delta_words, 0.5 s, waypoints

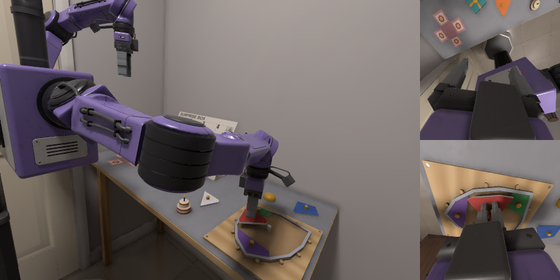R 156 346 522, 0 100 0, 36 0 93, 11. L -313 -42 741, 0 100 0, 26 0 -97, 94. Base. Camera 399, 2 24 97, 100 -8 0

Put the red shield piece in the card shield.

R left 1 down 13 tipaway 0 close 11 L right 0 B500500500
